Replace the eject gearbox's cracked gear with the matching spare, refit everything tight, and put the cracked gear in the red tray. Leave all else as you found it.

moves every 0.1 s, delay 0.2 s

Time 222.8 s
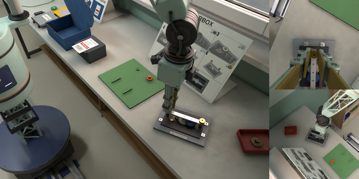C546 R532668391500600500552500586021e465489410

hold
R500501500500517500500
R500501500500534500500
R500501500500540500500
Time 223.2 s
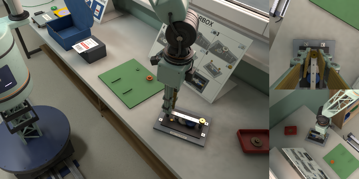C546 R532668391500600500554500584021e465489410

R500501500500540500500
R501501500500540500500
R501501500500540500500
R501501500500540500500
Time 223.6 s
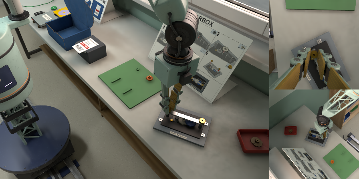C546 R532668391500600500593500538020e465489410

R501501500500540500500
R501501500500540500500
R501501500500540500500
R501501500500540500500
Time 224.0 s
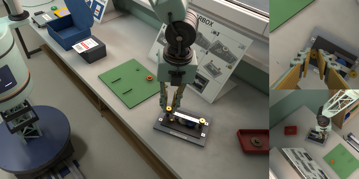C546 R532668391500600500597500478020e465489410

R501501500500540500500
R501501500500540500500
R501501500500540500500
R501501500500540500500
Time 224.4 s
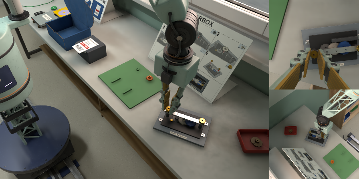C546 R532668391500600500567500425020e465489411

R501501500500540500500
R501501500500541499500
R501501500500541499500
R501501500500540500500
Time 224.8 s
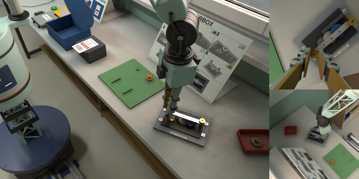C546 R532668391499600500511500401020e465489411

R501501500501540500500
R501501500500540499500
R501501500500540499500
R501501500500540500500
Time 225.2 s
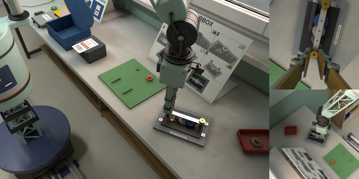C546 R532669391500600500451500413020e465489411

R501501500501541500500
R501501500500540500500
R501501500500540500500
R501501500500540499500
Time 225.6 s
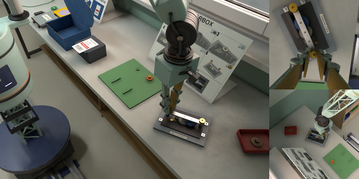C546 R532669391500600500410500457020e465490411

R500501500500540499500
R501501500500540500500
R501501500500541500500
R501501500500541499500
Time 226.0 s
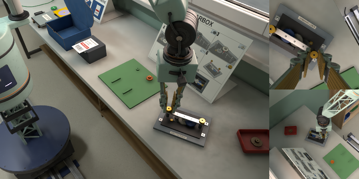C546 R532669391500600500401500517020e465489411

R501501500500540499500
R501501500501540500500
R501501500501540500500
R500501500500540500500
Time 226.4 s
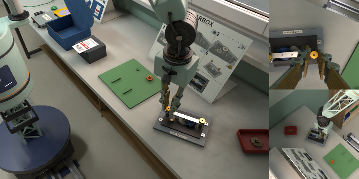C546 R532669391500600500430500571020e465490410

R500501500499540500500
R500501500500541500500
R500501500500531499500
R500501500500514500500
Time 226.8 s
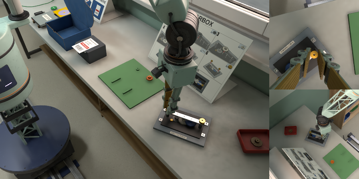C546 R532669391500600500484500599020e465490411

R500501500500503500500
hold
hold
R500501500500500501510
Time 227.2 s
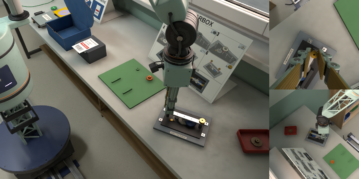C546 R532669391500600500505500600020e465489410

R500501500500500501508
hold
R500500500
R500500500500491500500
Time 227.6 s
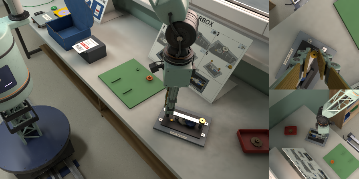C546 R532669391500600500505500600031e465490410

R500500500500474500500
R500500500500463500500
R500499500500460500500
R500499500500460500500
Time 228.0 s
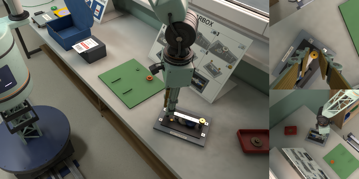C546 R532669391500600500479500598028e465490410

R500500500500460500500
R500501500500460500500
R500500500500460500500
R500499500500460500500
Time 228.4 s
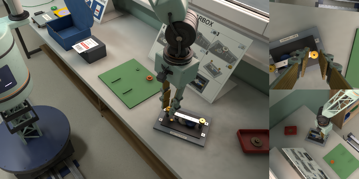C546 R532669391500600500427500568028e465489410

R500500500500460500500
R500500500500460500500
R500500500500460500500
R500500500500461500500
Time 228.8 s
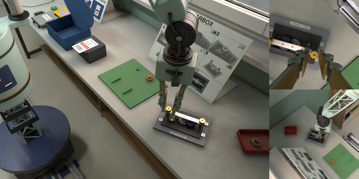C546 R532669391500600500401500513028e465489410

R500500500500461500500
R500500500500460500500
R500500500500460500500
R500500500500461500500
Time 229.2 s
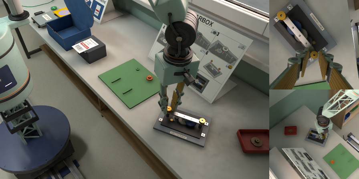C546 R532669391500600500411500454028e465489410

R500500500500460500500
R500500500500460500500
R500500500500460500500
R500500500500460500500
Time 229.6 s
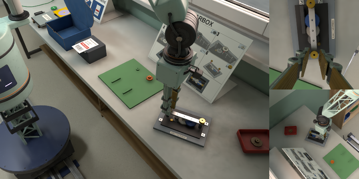C546 R532669391500600500454500411028e465489410

R500500500500460500500
R500500500500460500500
R500500500500460500500
R500499500500461500500
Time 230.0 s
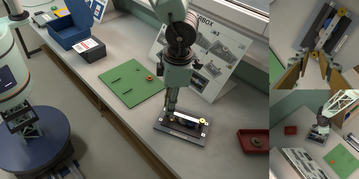C546 R532669391500600500514500401028e465490410

R500500500500461500500
R500500500500460500500
R500500500500460500500
R500500500500460500500
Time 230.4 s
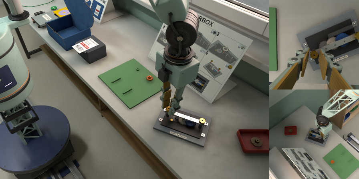C546 R532669391500600500568500427028e465490410

R500500500500460499500
R500500500500460499500
R499500500500460500500
R500500500500460500500
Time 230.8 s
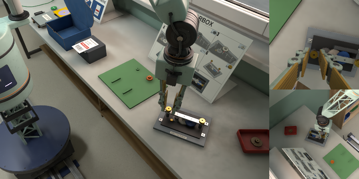C546 R532669391500600500598500479028e465489410

R500500500500461500500
R500499500500473500500
R500500500500489500500
R500500500500498500500
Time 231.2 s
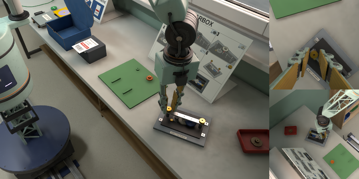C546 R532668391500600500593500537028e465489410

R500500500500500500486
hold
hold
hold
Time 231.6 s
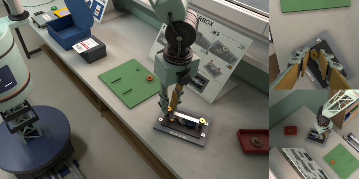C546 R532668391500600500591500542028e465489410

hold
hold
R500500500500501500493
R500500500500513500504
R500500500500529500500
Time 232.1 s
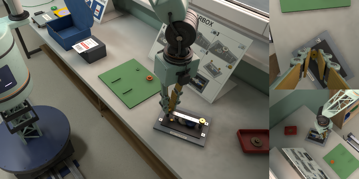C546 R532668391500600500591500542020e465489410

R500500500500538500500
R500500500500540500500
R500500500500540500500
R500500500500539500500
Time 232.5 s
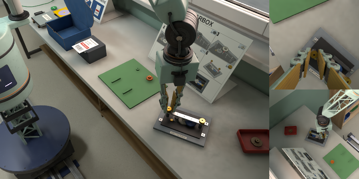C546 R532668391500600500600500498020e465489410

R500500500500540500500
R500500500500540500500
R500500500500540500500
R500500500500540500500
